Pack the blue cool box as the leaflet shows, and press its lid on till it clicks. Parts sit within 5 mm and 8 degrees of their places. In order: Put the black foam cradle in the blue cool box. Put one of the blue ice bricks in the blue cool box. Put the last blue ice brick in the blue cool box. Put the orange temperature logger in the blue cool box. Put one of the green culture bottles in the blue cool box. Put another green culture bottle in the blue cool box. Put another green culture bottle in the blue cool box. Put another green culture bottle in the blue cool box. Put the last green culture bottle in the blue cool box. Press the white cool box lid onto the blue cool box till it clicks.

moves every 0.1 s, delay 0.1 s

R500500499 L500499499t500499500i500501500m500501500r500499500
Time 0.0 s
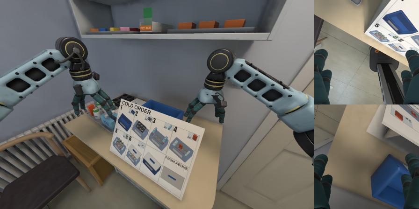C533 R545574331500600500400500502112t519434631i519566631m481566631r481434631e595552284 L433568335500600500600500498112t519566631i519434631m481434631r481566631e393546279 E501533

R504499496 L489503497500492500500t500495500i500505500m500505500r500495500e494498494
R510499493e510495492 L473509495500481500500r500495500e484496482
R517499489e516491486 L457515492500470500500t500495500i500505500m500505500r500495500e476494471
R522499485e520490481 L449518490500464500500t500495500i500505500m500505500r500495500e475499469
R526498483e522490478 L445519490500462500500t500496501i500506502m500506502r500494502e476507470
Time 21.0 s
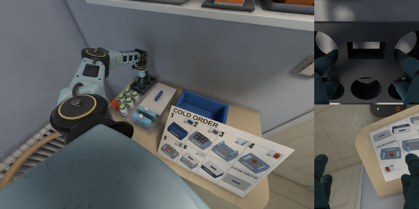C553 R596561234500600500430500572112t519434631i519566631m481566631r481434631e605539165 L471639403500600501554499584070t520542631i519456631m481456631r481543631e438560338 E546553

L526442480499479501500
L535450473500475501500
L544463467500474501500
L550475463500473501500
L554486460499473500500
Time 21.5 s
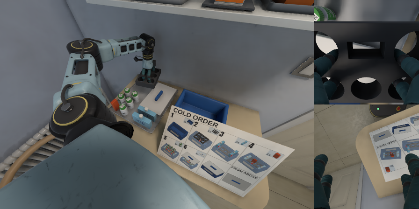C553 R596561234500600500430500572112t519434631i519566631m481566631r481434631e605539165 L484617393499600501524499597070t520542631i519456631m481456631r481543631e433553336 E546553

L555494458499473500500
L556498458499473500500e526496508
L556500458499473500500e530494508
L556500458499473500500t498477497i501538493m501538493r501462492
L556500457499474500500i501538493m501538493r501462492
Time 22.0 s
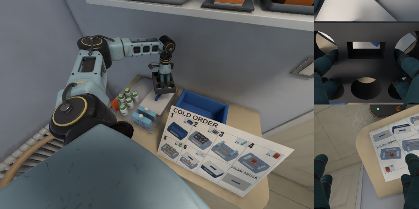C553 R596562234500600500430500572112t519434631i519566631m481566631r481434631e604539165 L509615376498600500483499598070t520542631i519456631m481456631r481543631e441551339 E546553

L556499458499474500500i501538493m501538492r501462491
L555499458499474500500i502538493m502538492r502462491
L555499458499473500500i502538493m502538492r502462491
L555499458499473500500i502538493m502538492r502462491
L555499459499474500500i502538493m502538492r502462491e551498495
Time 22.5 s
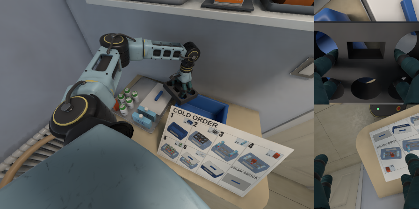C553 R596562234500600500430500572112t519434631i519566631m481566631r481434631e604539165 L533615358497600498445500584070t520542631i519456631m481456631r481543631e459550341 E546553

L554500459499474500500i502538493m502538492r502462491e551496491
L553500460500474499500i502538493m502538492r502462491e551497488
L550499462500475499500i502538493m502538492r502462491e548501486
L542499468499479499500i502538493m502538492r502462491
L532499475499484499500i502538493m502538492r502462491
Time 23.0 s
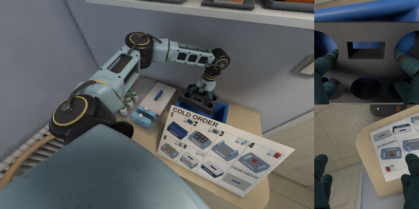C553 R596561234500600500430500572112t519434631i519566631m481566631r481434631e604539165 L557615341497600497417499556070t520542631i519456631m481456631r481543631e480548338 E546553

L518499485i502538493m502538492r502462491
L507500493500496499500i502538493m502538492r502462491
Li503538493m502538492r502462491
Li503538493m503538492r503462491
Li503538493m503538492r503462491
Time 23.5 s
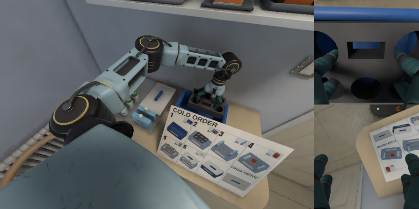C553 R596562234500600500430500572112t519434631i519566631m481566631r481434631e604539165 L564615336498600496411500546070t520542631i519456631m481456631r481543631e488549335 E546553

L499499500i503538493m503538492r503462491
Li503538493m503538492r503462491
L498501500500501500500t497477497i503538493m503538492r503462491
L497505500500502500500i503538493m503538492r503462491
L497508500501503500500i503538493m503538492r503462491
L497509499i503538493m503538492r503462491
L498507500i503538493m503538492r503462491
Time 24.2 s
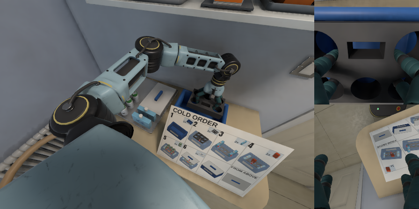C553 R596562234500600500430500572112t519434631i519566631m481566631r481434631e604539165 L563617336498600496412500548070t520542631i519456631m481456631r481543631e488550335 E546553

L499505501i503538493m503538492r503462491
L500502502i503538493m503538492r503462491
L500501502i503538493m503538492r503462491
L500502502i503538493m503538492r503462491
L500505502501501499500i504538493m503538492r503462491
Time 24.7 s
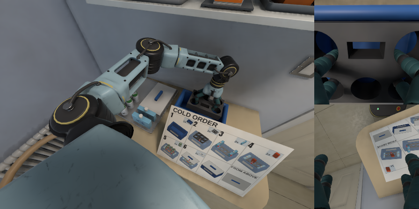C553 R596562234500600500430500572112t519434631i519566631m481566631r481434631e604539166 L564619336498600497413500549070t520542631i519456631m481456631r481543631e489551335 E546553

L499510501502501498500i504538493m504538492r503462491
L498514499503501498500i504538493m504538492r504462491
L498514499503501498500i504538493m504538492r504462491
Li504538493m504538492r504462491
Li504538493m504538492r504462491
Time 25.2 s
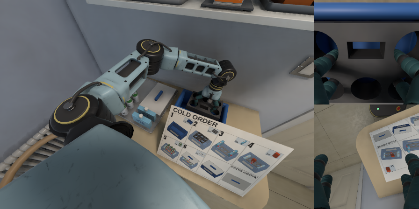C553 R596562234500600500430500572112t519434631i519566631m481566631r481434631e604539166 L563623336499600500412499548070t520542631i519456631m481456631r481543631e489552335 E546553

Li504538493m504538492r504462491
Li504538493m504538492r504462491
Li504538493m504538492r504462491
L498507500i504538493m504538492r504462491
L498519500i504538493m504538492r504462491
L498531500499501499500i504538493m504538492r504462491
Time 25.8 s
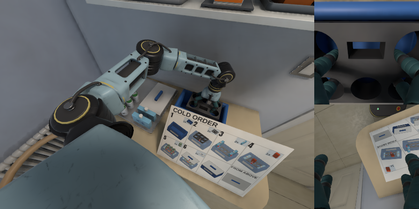C553 R596562234500600500430500572112t519434631i519566631m481566631r481434631e604539165 L563624336500600500413500549070t520542631i519456631m481456631r481543631e488553335 E546553

L499537500i504538493m504538492r504462491
L499539500i504538493m504538492r504462491
L499538500i504538493m504538492r504462491
L498533501i504538493m504538492r504462491
L498526500i504538493m504538492r504462491
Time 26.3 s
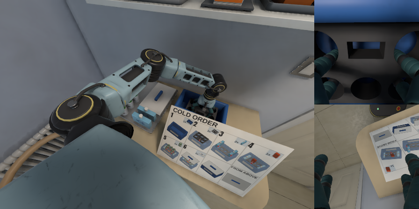C553 R596562234500600500430500572112t519434631i519566631m481566631r481434631e604539165 L563640336500600500413500549070t520542631i519456631m481456631r481543631e490560334 E546553

L499516500i504538493m504538492r504462491
L499508500i505538493m505538492r504462491
Li505538493m505538492r504462491
Li505538492m505538492r505462491
Li505538492m505538492r505462491
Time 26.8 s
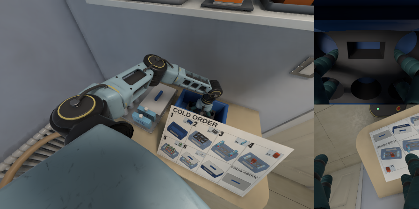C553 R596562234500600500430500572112t519434631i519566631m481566631r481434631e604539166 L563647336500600500413500549070t520542631i519456631m481456631r481543631e491564333 E546553

Li505538493m505538492r505462491
L498500501i505538493m505538492r505462491
L497500501i505538493m505538492r505462491
L495500503i505538493m505538492r505462491
L493500504i505538493m505538492r505462491
L493500504i505538492m505538492r505462491
Li505538492m505538492r505462491
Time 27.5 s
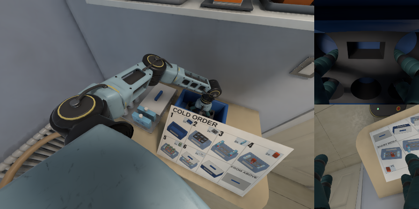C553 R596562234500600500430500572112t519434631i519566631m481566631r481434631e604539166 L562647337500600500413500549070t520542631i519455631m481456631r481543631e490564333 E546553

L497501502i505538493m505538492r505462491
Li505538493m505538492r505462491
Li505538493m505538492r505463491
Li505538492m505538492r505463491
L497500502i505538492m505538492r505463491
L495500503i505538492m505538492r505463491
L494500503i505538492m505538492r505463491
Li506538492m506538492r505463491
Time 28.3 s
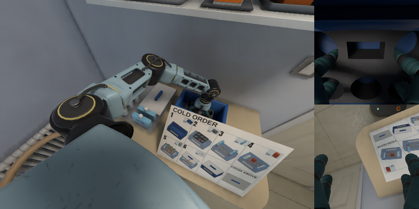C553 R596562234500600500430500572112t519434631i519566631m481566631r481434631e604539166 L561647337500600500413500549070t520542631i519455631m481456631r481543631e490564334 E546553

Li506538492m506538492r505463491
Li506538492m506538492r506463491
Li506538492m506538492r506463491
Li506538492m506538492r506463491
Lt499488500i503520499m503520499r503480498
Lt500499500i500499500m500499500r500499500
Lt500502500i500498500m500498500r500502500
Lt500504500i500497500m500496500r500504500
Lt499512500i500491500m500491500r500510500
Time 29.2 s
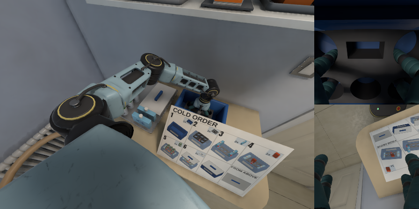C553 R596562234500600500430500572112t519434631i519566631m481566631r481434631e604539166 L560647338500600500413500549074t520543631i519453631m481453631r481544631e489564334 E546553

Lt499515500i500487500m500487500r500515500
L499500500t499511500i500490500m500490500r500511500
Lt499503500i500497500m500497500r500505500
Li500502500m500502500
Lt499498500r500499500
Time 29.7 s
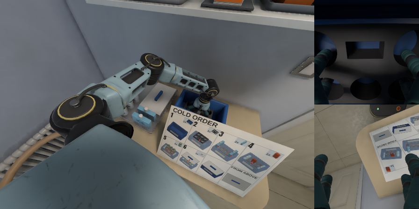C553 R596562234500600500430500572112t519434631i519566631m481566631r481434631e604539165 L560647338500600500413501549100t519558631i519441631m481441631r481558631e489564334 E546553

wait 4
Lt500499501
L498500500
hold
hold
hold
L498490500t500495500i500505500m500505500r500494500
L497478500t500490500i500511500m500511500r500488500
L494463500t500490500i500511500m500511500r500488500
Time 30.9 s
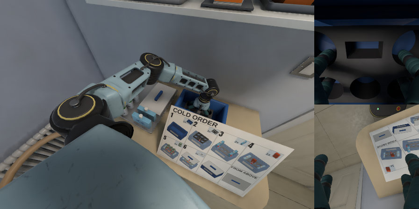C553 R596562234500600500430500572112t519434631i519566631m481566631r481434631e604539165 L560646338501600500413501549091t518553632i519446631m481446631r481554631e488563334 E546553

L491453500t500490500i500511500m500511500r500489500
L482447500t500502500i500511500m500511500r500488500
Re500499501 L473446501i500511500m500511500r500488500e471471511
L461452502i500511500m500511500r500488500
L451460502i500512500m500512500r500488500
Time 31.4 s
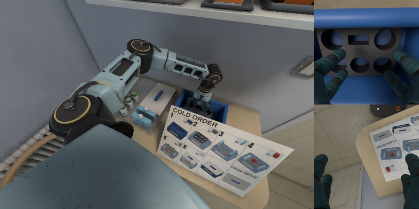C553 R596562234500600500430500572112t519434631i519566631m481566631r481434631e604539165 L553625338501600500413501549069t518548632i519463631m481463632r481536631e479553338 E546553

L442473502t500502500i500508500m500508500r500493500
L437483502499499501500t500490500i500513497m500513497r500487497
L435492502t500497499i500505499m500505499r500496499
L434497502t500491499r500498500
L433500502t500490499i500499501m500499501r500502501
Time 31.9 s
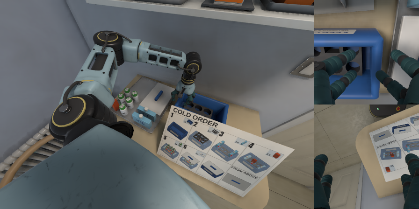C553 R596561234500600500430500572112t519434631i519566631m481566631r481434631e604539165 L528615339502600500413502549051t518544631i519476630m481476630r481523630e455548341 E546553

L433500502t500488500
L433501501t500488500
L434503501t500496500i500504499m500504499r500496499
L435506501t500490497i500518494m500518494r500482494
L438510501t500495500i500499500m500499500r500501500
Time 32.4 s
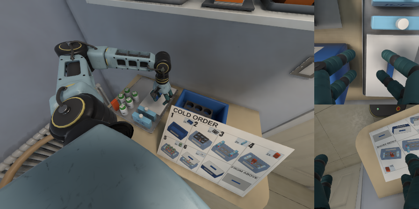C553 R596561234500600500430500572112t519434631i519566631m481566631r481434631e604539165 L500616340502600500413502549036t518530631i519477630m481477631r481522630e426552333 E546553

L450517501t500498500i500497501m500497501r500504501
L463521501t500500502i500491503m500491503r500509503
L479516500
L490509500
Lt500499500i500499500m500499500
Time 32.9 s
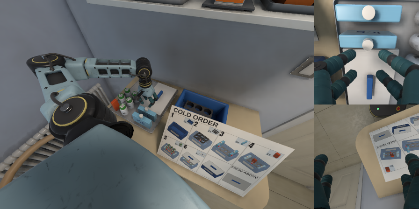C553 R596561234500600500430500572112t519434631i519566631m481566631r481434631e605539165 L483623341501600499413501549032t518525631i519476631m481476631r481524631e410557321 E546553

L499500499
hold
hold
hold
L500510498
L500520498501499501500
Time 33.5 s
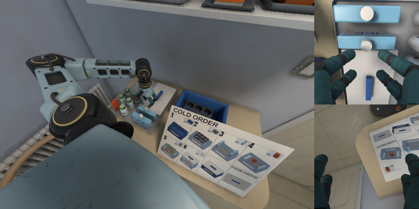C553 R596561234500600500430500572112t519434631i519566631m481566631r481434631e605539165 L482623341501600499413501549032t518524631i519476631m481476631r481524631e409557320 E546553

L500524498
L500522498
L500518498
L499514498
L499508499
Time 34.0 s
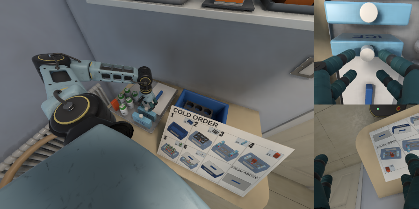C553 R596561234500600500430500572112t519434631i519566631m481566631r481434631e605539165 L482633340500600500412500548032t518524631i519476631m481476631r481524631e411557322 E546553

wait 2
L500500499
hold
Lt500493500i500506500m500506500r500494500
Lt500497499i500502499m500503499r500497499
Lt500492498i500511497m500511497r500488497
